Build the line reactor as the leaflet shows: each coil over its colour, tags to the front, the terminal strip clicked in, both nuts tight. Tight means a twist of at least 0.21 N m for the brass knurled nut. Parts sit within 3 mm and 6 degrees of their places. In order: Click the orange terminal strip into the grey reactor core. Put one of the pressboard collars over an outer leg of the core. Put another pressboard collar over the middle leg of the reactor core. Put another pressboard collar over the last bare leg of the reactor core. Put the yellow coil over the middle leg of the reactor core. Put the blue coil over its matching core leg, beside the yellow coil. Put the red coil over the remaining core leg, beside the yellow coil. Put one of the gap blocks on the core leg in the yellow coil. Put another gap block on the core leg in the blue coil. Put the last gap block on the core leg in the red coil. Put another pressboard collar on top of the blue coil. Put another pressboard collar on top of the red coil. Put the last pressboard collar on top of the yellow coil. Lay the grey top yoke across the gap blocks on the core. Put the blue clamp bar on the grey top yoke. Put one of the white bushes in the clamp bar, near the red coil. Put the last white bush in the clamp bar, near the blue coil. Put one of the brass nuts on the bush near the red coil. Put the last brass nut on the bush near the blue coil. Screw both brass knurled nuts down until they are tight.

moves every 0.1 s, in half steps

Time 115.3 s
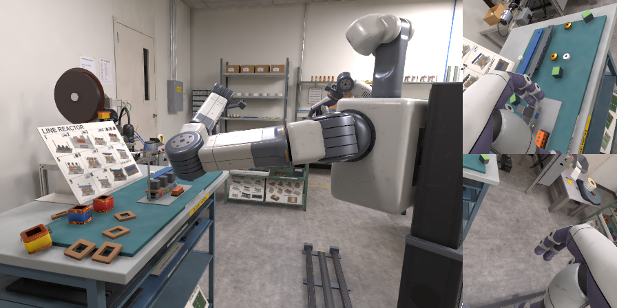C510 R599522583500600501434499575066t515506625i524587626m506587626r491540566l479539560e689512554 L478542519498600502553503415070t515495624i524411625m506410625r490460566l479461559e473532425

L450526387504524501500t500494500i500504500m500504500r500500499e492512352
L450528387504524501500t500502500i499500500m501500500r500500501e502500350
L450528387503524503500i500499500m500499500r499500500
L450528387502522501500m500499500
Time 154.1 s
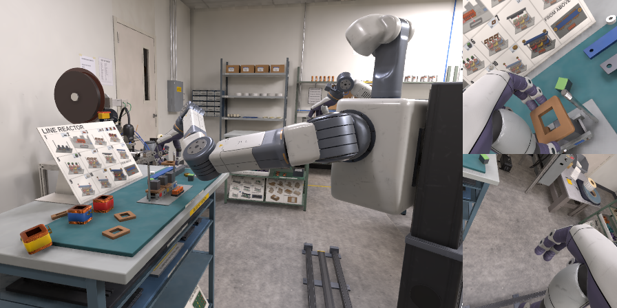C510 R599522583500600501434499575066t515506625i524587626m506587626r491540566l479539560e689511554 L439559531500600501597501478050t516486625i524420625m507421625r490458559l478460554e482538448

L502532501
hold
hold
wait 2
L498502499
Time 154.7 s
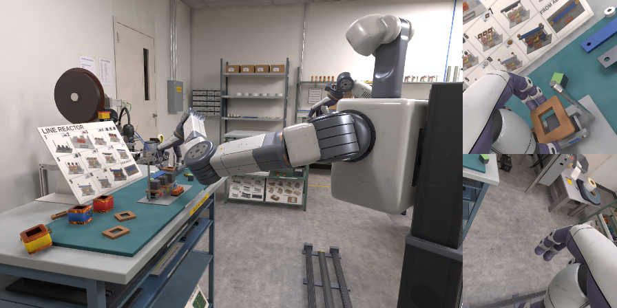C510 R599522583500600501434499575066t515506625i524587626m506587626r491540566l479539560e689511554 L439563532499600501598501478050t516486625i524420625m507421625r490458559l478460554e483540448

L498506499498502499500
L497508497500504497500
L498506499
L498506499500502497500
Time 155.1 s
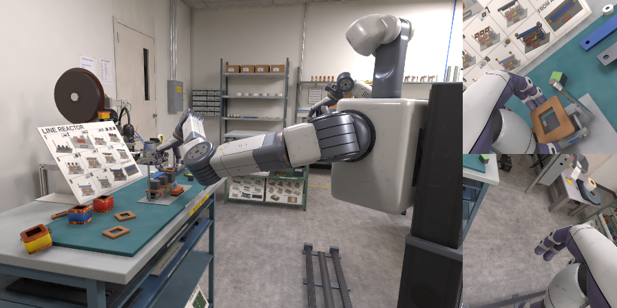C510 R599522584500600501434499575066t515506625i524587626m506587626r491540566l479539560e689511554 L438564531501600501597500476050t516486625i524420625m507421625r490458559l478460554e482540447

L500508500
L500510500
L502512501
L500512500
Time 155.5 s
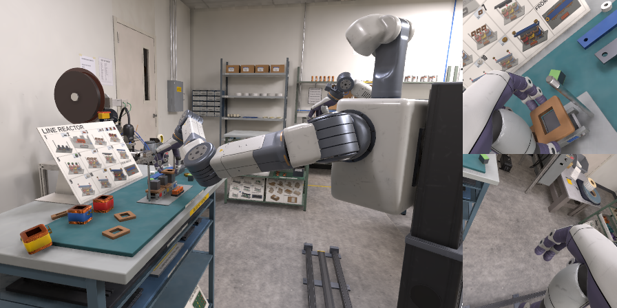C510 R599522584500600501434499575066t515506625i524587626m506587626r491540566l479539560e689511554 L438566531501600501597499476050t516486625i524420625m507421625r490458559l478460554e483541447

L500512500
L500512500
L500512500
L500512500
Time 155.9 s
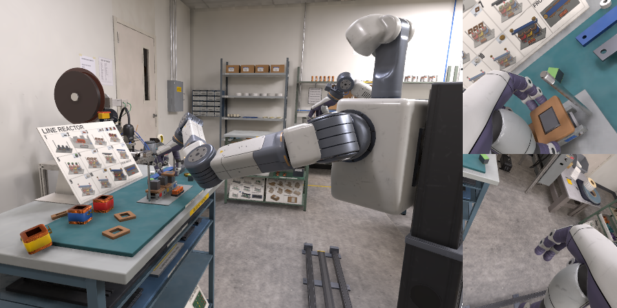C510 R599522583500600501434499575066t515506625i524587626m506587626r491540566l479539560e689511554 L438568531501600501597499476050t516486625i524420625m507421625r490458559l478460554e483542447

L500512500
L500512500
L500512500
L500512500
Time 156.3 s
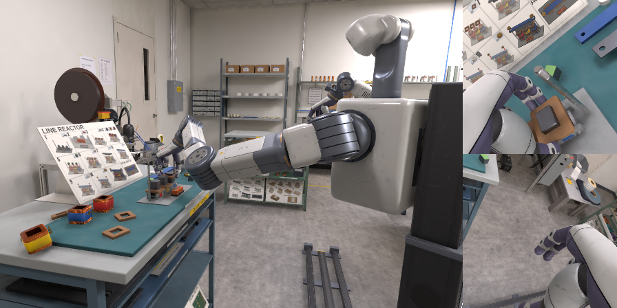C510 R599522583500600501434499575066t515506625i524587626m506587626r491540566l479539560e689511554 L438570531501600501597499476050t516486625i524420625m507421625r490458559l478460554e483543447

L500512500
L500512500
L500512500
L500512500
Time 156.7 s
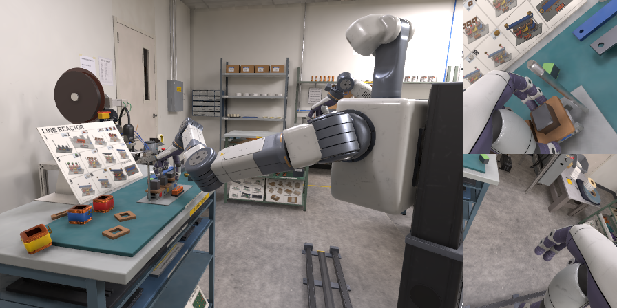C510 R599522583500600501434499575066t515506625i524587626m506587626r491540566l479539560e689511554 L438573531501600501597499476050t516486625i524420625m507421625r490458559l478460554e483544446

L500512500
L500512500
L500514500
L500510500
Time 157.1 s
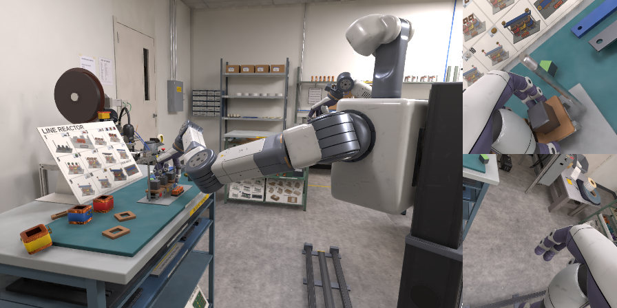C510 R599522583500600501434499575066t515506625i524587626m506587626r491540566l479539560e689511554 L438575531501600501597499476050t516486625i524420625m507421625r490458559l478460554e484545446

L500506500
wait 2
Lt500497500i500501500m500502500
Lt500499500i500501500m500501500
Lt500502500i500498500m500498500
Lt500504500i500496500m500496500
Lt500509500i500490500m500490500r500500501l500500501
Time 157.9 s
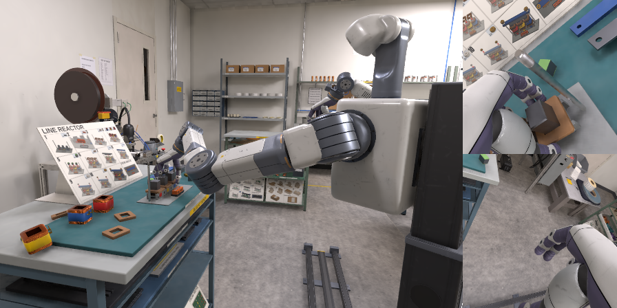C510 R599522583500600501434499575066t515506625i524587626m506587626r491540566l479539560e689511554 L438576531501600501597499476057t516489625i524417626m507418625r490458559l478460554e484546446

Lt500511500i500489500m500488500r500500502l500500502
Ll500500503
Lr500500502l500500502
Lr500500502l500500502
hold
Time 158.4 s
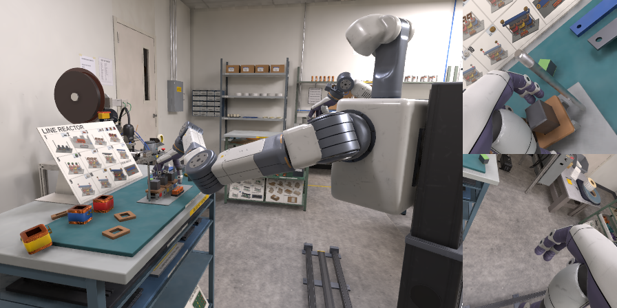C510 R599522583500600501434499575066t515506625i524587626m506587626r491540566l479539560e689511554 L438576531501600501597499476077t516499625i524407626m507407625r490458562l478460557e484546446

L500488500500498500500t499500500r500500502l500500501
L498462499500496500500l500500501
L492432491501490498500r500500502e489464506
L480412477501484496500l501501501e485450502
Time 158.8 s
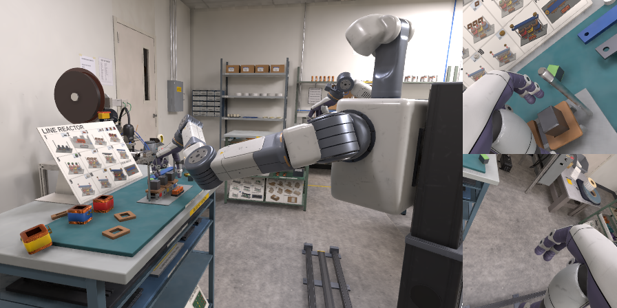C510 R599522584500600501434499575066t515506625i524587626m506587626r491540566l479539560e689511554 L438567530502600501598498480077t515499625i524407625m507407625r490459565l478460558e483543447

L463414457501478496500r500501502l501501501
L446432437502476494500
L432458419502476494500
L423482411502476494500
